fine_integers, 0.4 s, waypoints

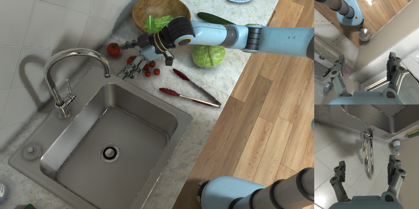R 592 -506 1198, 77 -15 -62, 20 98 1, 104. L 268 332 1333, 0 0 -100, 0 100 0, 104. Camera 683 69 1915, -20 -47 -86, -96 26 8
59152,-50589,119753,2311,22296,-976,10400,26823,33152,133286,4,-31411,-1,10400

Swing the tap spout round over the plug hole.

65062,-52296,115486,2266,22257,-1020,6400,26814,33129,133296,4,-31415,0,10400
